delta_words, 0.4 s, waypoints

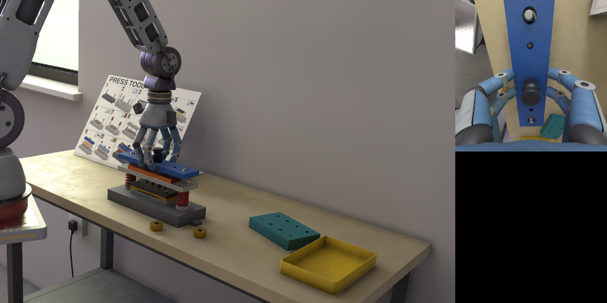R -150 380 1328, 1 100 -1, 62 0 78, 49, tips 19 -33 146, 18 32 146, -18 32 146, -18 -33 146. Camera 1308, 2 25 97, 100 -8 0

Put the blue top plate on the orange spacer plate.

R down 10 close 15t500531488i500456481m500455480r500544481
